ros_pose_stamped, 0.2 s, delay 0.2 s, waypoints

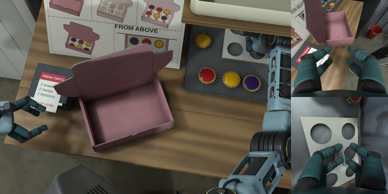R 617 -468 38, 45 9 -89, 86 -32 40, 17, tips 19 -1 127, 19 32 131, -19 15 132, -19 2 123. L 374 179 158, 6 -76 -64, -100 -8 0, 36, tips 19 26 131, 19 -26 131, -19 -26 131, -19 26 131. Base. Camera 33 -100 1255, 33 -1 -94, -8 -100 -2
right_pose: {position: {x: 0.6174, y: -0.4684, z: 0.0382}, orientation: {x: 0.782, y: 0.576, z: 0.215, w: 0.098}}
right_gripper: {position: 0.0165}
right_thumb: {thumb_x: 0.0186, thumb_y: -0.0005, thumb_z: 0.1274}
right_index: {index_x: 0.0186, index_y: 0.0322, index_z: 0.1311}
right_middle: {middle_x: -0.0186, middle_y: 0.0153, middle_z: 0.1320}
right_ring: {ring_x: -0.0186, ring_y: 0.0022, ring_z: 0.1235}
left_pose: {position: {x: 0.3744, y: 0.1788, z: 0.1583}, orientation: {x: 0.665, y: -0.615, z: 0.312, w: 0.286}}
left_gripper: {position: 0.0356}
left_thumb: {thumb_x: 0.0186, thumb_y: 0.0259, thumb_z: 0.1311}
left_index: {index_x: 0.0186, index_y: -0.0259, index_z: 0.1310}
left_middle: {middle_x: -0.0186, middle_y: -0.0260, middle_z: 0.1312}
left_ring: {ring_x: -0.0186, ring_y: 0.0260, ring_z: 0.1311}
base: {forward: 0.0000, left: 0.0000, turn_left: 0.000}

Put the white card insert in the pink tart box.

right_pose: {position: {x: 0.6171, y: -0.4693, z: 0.0385}, orientation: {x: 0.780, y: 0.579, z: 0.216, w: 0.098}}
right_gripper: {position: 0.0172}
right_thumb: {thumb_x: 0.0186, thumb_y: -0.0004, thumb_z: 0.1274}
right_index: {index_x: 0.0186, index_y: 0.0321, index_z: 0.1311}
right_middle: {middle_x: -0.0186, middle_y: 0.0023, middle_z: 0.1270}
right_ring: {ring_x: -0.0186, ring_y: 0.0052, ring_z: 0.1210}
left_pose: {position: {x: 0.3749, y: 0.1779, z: 0.1581}, orientation: {x: 0.667, y: -0.615, z: 0.310, w: 0.284}}
left_gripper: {position: 0.0359}
left_middle: {middle_x: -0.0186, middle_y: -0.0260, middle_z: 0.1311}
left_ring: {ring_x: -0.0186, ring_y: 0.0256, ring_z: 0.1311}
